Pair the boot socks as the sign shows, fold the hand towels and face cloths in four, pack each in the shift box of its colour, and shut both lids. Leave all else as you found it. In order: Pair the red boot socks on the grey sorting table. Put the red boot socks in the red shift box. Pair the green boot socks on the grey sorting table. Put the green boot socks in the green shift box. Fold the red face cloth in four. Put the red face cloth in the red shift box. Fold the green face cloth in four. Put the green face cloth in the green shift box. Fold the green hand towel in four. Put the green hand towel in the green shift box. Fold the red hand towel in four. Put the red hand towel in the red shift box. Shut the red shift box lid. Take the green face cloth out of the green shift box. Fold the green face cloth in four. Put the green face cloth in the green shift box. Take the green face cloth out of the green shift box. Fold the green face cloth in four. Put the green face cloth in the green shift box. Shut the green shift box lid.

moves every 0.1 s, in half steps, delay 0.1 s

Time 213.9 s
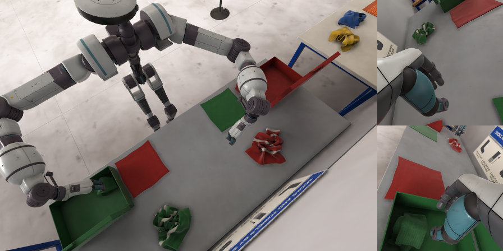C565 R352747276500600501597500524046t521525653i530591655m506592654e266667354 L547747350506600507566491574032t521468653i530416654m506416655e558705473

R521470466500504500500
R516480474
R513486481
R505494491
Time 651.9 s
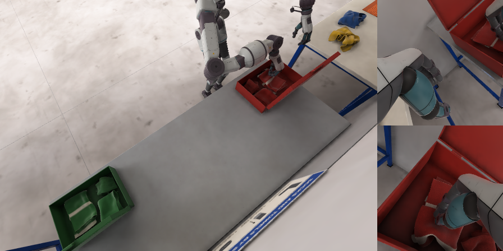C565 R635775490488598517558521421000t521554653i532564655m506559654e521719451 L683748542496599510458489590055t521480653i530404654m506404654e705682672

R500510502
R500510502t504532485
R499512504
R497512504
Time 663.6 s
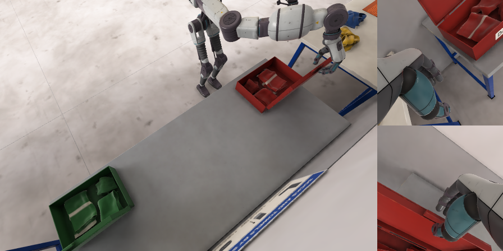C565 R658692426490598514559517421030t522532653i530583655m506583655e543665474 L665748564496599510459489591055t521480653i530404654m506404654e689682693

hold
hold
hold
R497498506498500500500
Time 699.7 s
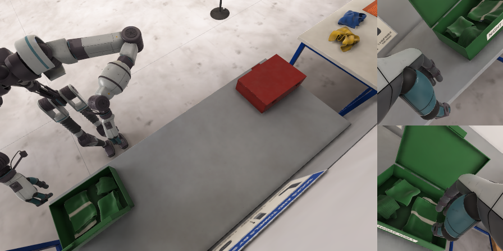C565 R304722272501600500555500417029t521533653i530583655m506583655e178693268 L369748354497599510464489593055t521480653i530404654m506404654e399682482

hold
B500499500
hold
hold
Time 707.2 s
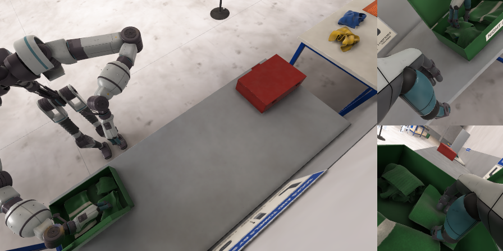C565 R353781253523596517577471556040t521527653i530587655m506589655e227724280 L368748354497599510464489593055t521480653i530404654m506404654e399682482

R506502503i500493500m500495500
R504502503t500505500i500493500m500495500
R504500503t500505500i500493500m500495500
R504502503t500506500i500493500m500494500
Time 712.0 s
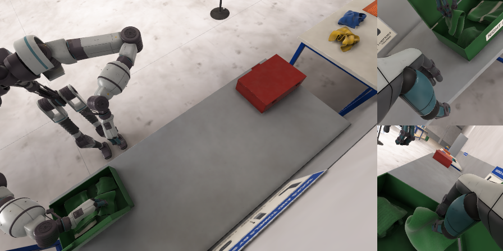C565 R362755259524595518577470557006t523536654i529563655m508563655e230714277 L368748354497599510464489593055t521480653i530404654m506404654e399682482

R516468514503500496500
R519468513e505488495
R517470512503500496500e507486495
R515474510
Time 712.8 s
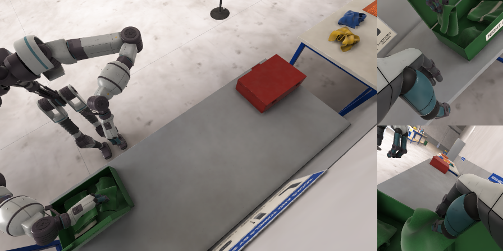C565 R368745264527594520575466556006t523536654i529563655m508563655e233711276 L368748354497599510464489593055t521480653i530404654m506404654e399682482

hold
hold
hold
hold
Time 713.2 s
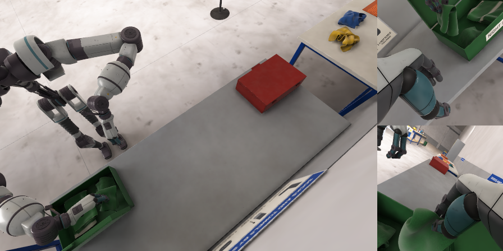C565 R369745264528594520575466556006t523536654i531563655m508563655e233711276 L368748354497599510464489593055t521480653i530404654m506404654e399682482

hold
hold
hold
hold
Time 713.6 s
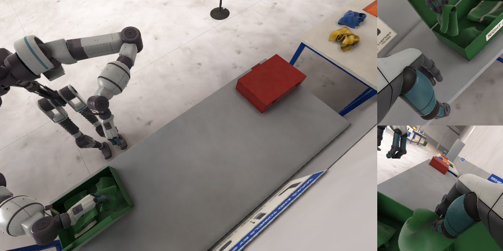C565 R369745264528594520575466556006t523536654i531563655m508563655e233711276 L368748354497599510464489593055t521480653i530404654m506404654e399682482

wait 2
R506500503
R511500508502500498500
R519500513503500496500
R522502517503502496500
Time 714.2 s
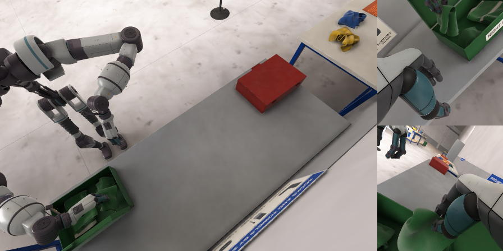C565 R370745265529593521575464556006t523536654i531563655m508564655e234712277 L368748354497599510464489593055t521480653i530404654m506404654e399682482

R524504517503502496500
R524504517503500494500
R524506515503500494500
R522508517504500497500
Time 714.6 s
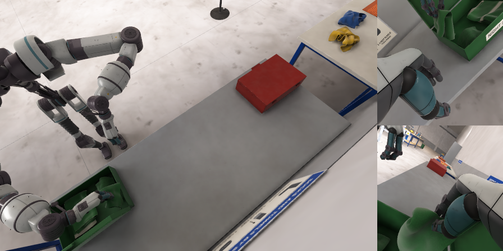C565 R375745269532592523574461555006t523536654i531563655m508564656e238715279 L368748354497599510464489593055t521480653i530404654m506404654e399682482

R520512515504500497500
R519518513
R511524509
R503526504500500498500
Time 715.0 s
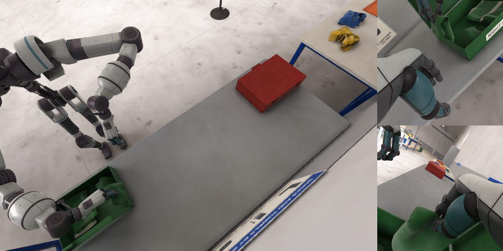C565 R380749272533591525573458554006t523537654i531563655m508564656e241717282 L368748354497599510464489593055t521480653i530404654m506404654e399682482

R495524495501502496500e492510501
R487522490503502496500
R480514485503500496500
R478512485
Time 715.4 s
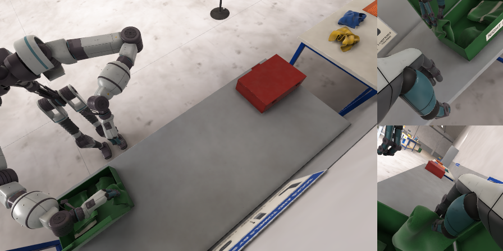C565 R378753271535590526573457553006t523537654i531563655m508564656e239720282 L368748354497599510464489593055t521480653i530404654m506404654e399682482

R476504483503500496500
R476504483503500496500
R474506480503500496500
R476506483
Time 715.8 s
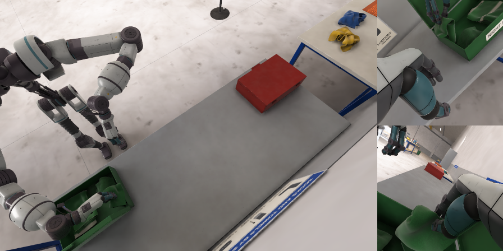C565 R373755267537589527572454552006t523537654i531563655m508564656e235722282 L368748354497599510464489593055t521480653i530404654m506404654e399682482

R476508483502500498500
R476506483502500498500
R474506482502500498500
R476506483
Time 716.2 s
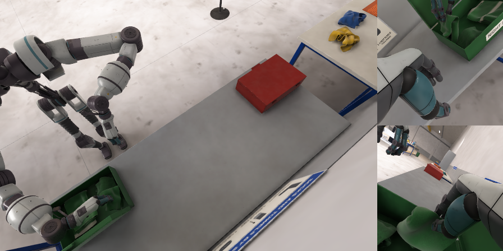C565 R368756263539588528571452552006t523537654i531563655m508564656e231723281 L368748354497599510464489593055t521480653i530404654m506404654e399682482

R476508483502500498500e485500494
R476508483
R478508483502500498500
R481506487
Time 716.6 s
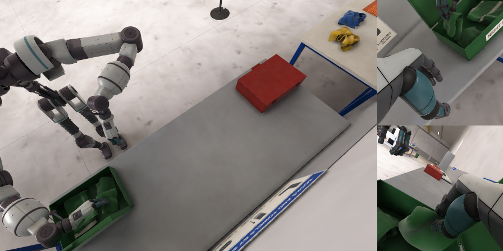C565 R363758260539587529571451551006t523537654i531563655m508564656e227724280 L368748354497599510464489593055t521480653i530404654m506404654e399682482

R487504492
R491502495500500498500
hold
hold
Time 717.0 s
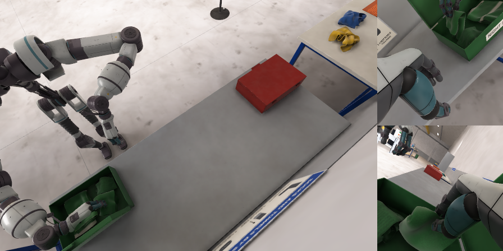C565 R360759258540587529570450551006t523537654i531563655m508564656e226725280 L368748354497599510464489593055t521480653i530404654m506404654e399682482

hold
hold
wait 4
R497500496
R493500493
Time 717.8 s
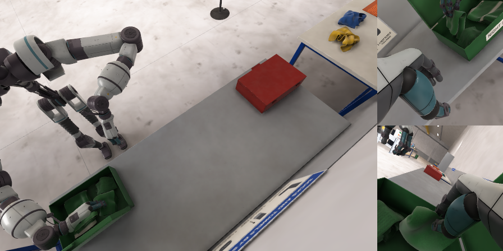C565 R360759258540587529570450551006t523537654i531563655m508564656e226724280 L368748354497599510464489593055t521480653i530404654m506404654e399682482

R487502490
R485502490500498500500
R483502488
R483502488
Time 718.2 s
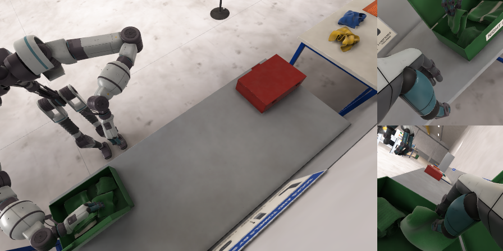C565 R357759255540587529570450552006t523537654i531563655m508564656e224724280 L368748354497599510464489593055t521480653i530404654m506404654e399682482

R483506488
R483504488
R485504488502502500500
R485506490500504500500
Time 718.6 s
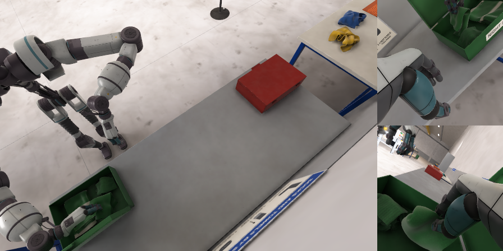C565 R354760253540587530570450551006t523537654i531563655m508564656e222725280 L368748354497599510464489593055t521480653i530404654m506404654e399682482

R485506490500504500500
R487506492
R491504495e488498496
R495504495500502500500
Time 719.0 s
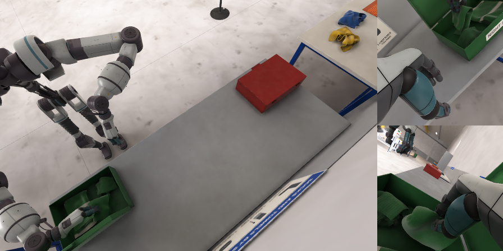C565 R351761251541587529571450550006t523537654i531563655m508564656e219725279 L368748354497599510464489593055t521480653i530404654m506404654e399682482

hold
hold
hold
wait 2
R504488503 L513500510500502500500
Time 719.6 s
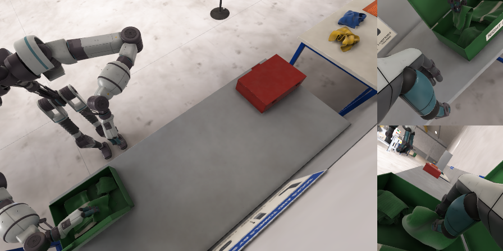C565 R351761250541587528572450549006t523537654i531563655m508564656e219725279 L368748354497599510464489593055t521480653i530404654m506404654e399682482

R507476507500500502500 L530498520
R515462512497498504500 L546496530500504500500
R518454516495496505500 L556498538500506500500
R523450521495498505500 L561498540500506502500
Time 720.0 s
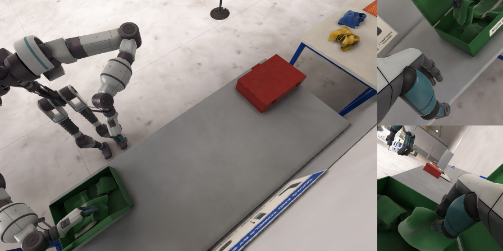C565 R354753253538589527572454552006t523537654i531563655m508564656e220722278 L379748361497599510467489594055t521480653i530404654m506404654e396678491

R523452521495498505500 L561498540500506502500
R525452523497498506500e516466488 L562498538500506502500
R525450523497498506500 L562498538500506500500
R527450526497498506500 L562498538498506500500
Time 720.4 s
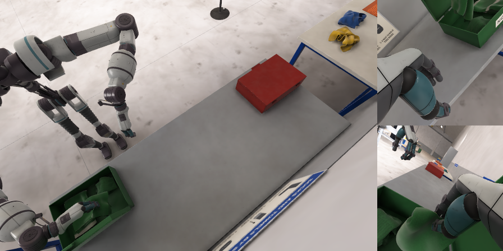C565 R358744257534591525573458553006t523537654i531563655m508564656e223715275 L390747368497599510471489595055t521480653i530404654m506404654e391671501

R527452528497498506500 L561498540498506500500
R528446530496500503500t502538486 L561496540498506500500
R528446534496500503500 L562496538498508500500
R529448538497500506500 L562496538498508500500
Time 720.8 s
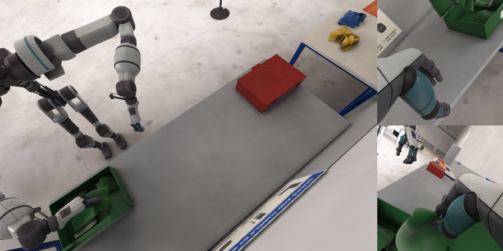C565 R364733264531593522575462555006t523536654i531563655m508564656e227710274 L404747377498600509476491597055t521480653i530404654m506404654e387666508

R533450541497500506500e523464493 L562496538498506500500
R536454545495500505500 L562498538498506500500
R538462549495500505500 L560498538498508500500
R541476554 L556498536498508500500
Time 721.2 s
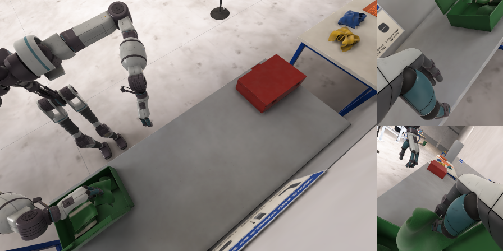C565 R371723273526595519576467556006t523536654i531563655m508563655e233703273 L417746385498600507482493598055t521480653i530404654m506404654e384663512

R543488556498500502500 L552498531498506500500e492500511
R545498556498500502500m499487493 L545498528500504500500
R547498557498500502500 L541496526500504500500
R545502558e537492511 L535500523500504500500
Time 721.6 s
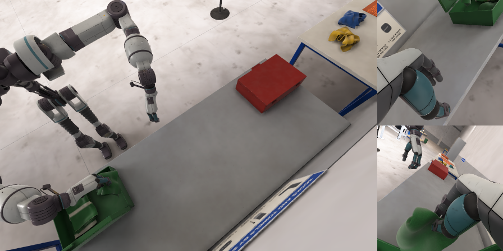C565 R381722286525595518577470556006t523536654i531563655m506563655e241701276 L427746391499600506486493599055t521480653i530404654m506404654e382662514

R543500558e537490509 L534498521
R543498556500500502500 L530498520498502500500
R543500558 L528498518498504500500
R545498558498500500500 L528498518
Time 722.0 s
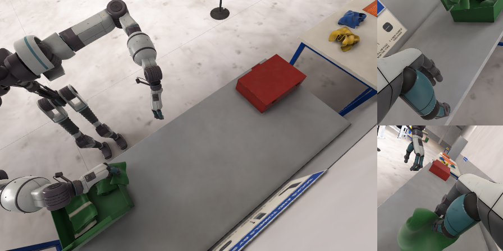C565 R390722298523596518577471556006t523536654i531563655m505563655e249700279 L434745395499600505488495599055t521480653i530404654m506404654e382662515

R545502558 L526500516500502500500
R545502556498500502500e542490520 L526498516500504500500
R545502556e544486520 L524498515
R545498558e543488524 L524498515498502498500
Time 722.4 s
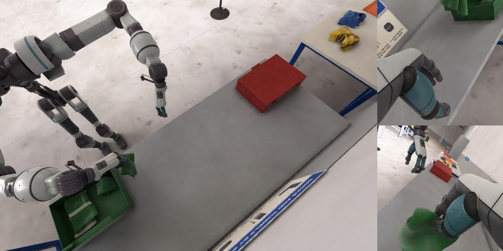C565 R401723312522596517577472557006t523536654i531562655m505563655e259698284 L440745399499600505491495599055t521480653i530404654m506404654e382662514

R545500558e543492526 L524500515498502500500
R545500556498500500500 L524500517498504500500
R545504556498500502500 L524502515
R547500557 L526500516500502500500
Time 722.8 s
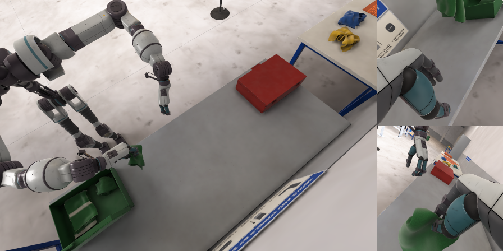C565 R409723323522596516577473557006t523536654i531562655m505563655e268697290 L445745402500600504493496600055t521480653i530404654m506404654e382662514

R547502557e545476526 L526498516500504500500
R545508556e538462519 L526500518498504500500
R544510552503500496500e536458519 L528500518
R544518552e533464523 L526500518498502500500
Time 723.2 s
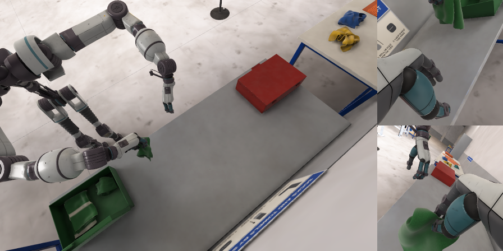C565 R419724335522596517577472557006t523536654i531562655m505563655e277690295 L450745406499600503495497600055t521480653i530404654m506404654e382663514

R544524548503502494500e533470525 L524498515498504500500
R542534548503502494500e533486528 L522500513
R540536546e534506535 L524500513498502500500
R539544543503500496500e533526541 L522502513498502500500
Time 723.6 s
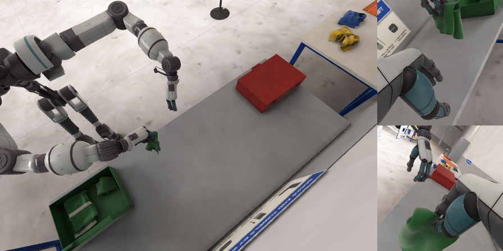C565 R429732347525595519577469556006t523536654i531563655m505563655e285687302 L456745410500600501497499600055t521480653i530404654m506404654e383664513

R539544541503500496500 L521500513
R535536537503500496500 L519498511500502500500
R528534534501500496500 L515502510500504500500
R521526525501502496500 L513500508
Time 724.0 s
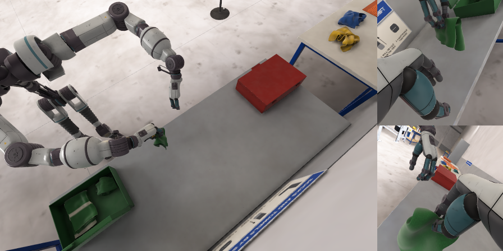C565 R436739354527594520576467556006t523536654i531563655m505563655e292694312 L460745411500600501499499600055t521480653i530404654m506404654e384665512

R516516516 L507498505
R507510507 L504500503
hold
hold
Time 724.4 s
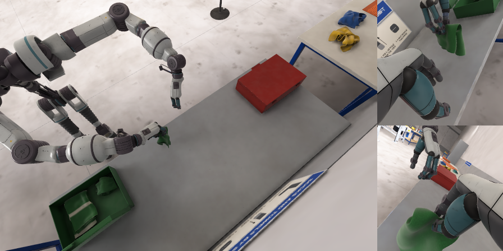C565 R438742356528594520576466556006t523536654i531563655m505563655e293695314 L461745412500600500499500600055t521480653i530404654m506404654e384665511

L500500500498500500500
hold
hold
hold
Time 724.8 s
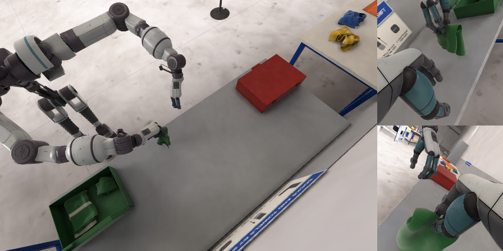C565 R438742356528594520576466556006t523536654i531563655m505563655e293695314 L461745412500600500499500600055t521480653i530404654m506404654e384665511

hold
hold
hold
hold
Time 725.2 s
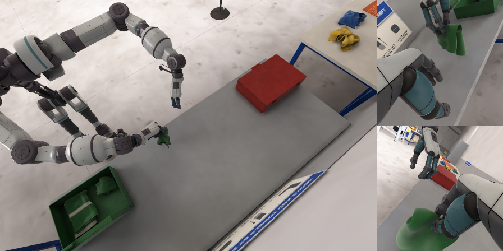C565 R438742356528594520576466556006t523536654i531563655m505563655e293695314 L461745412500600500499500600055t521480653i530404654m506404654e384665511

R500508500502500498500
R500520500503500496500
R498534500503500494500
R496540497505500495500e490532501
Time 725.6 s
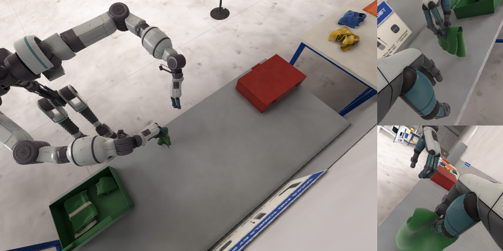C565 R438745356530593522575463555006t523536654i531563655m505563655e292699315 L461745412500600500499500600055t521480653i530404654m506404654e384665511

R493540495505500495500
R487536490505500495500t503539486m502487493
R478528485503500494500
R470522480
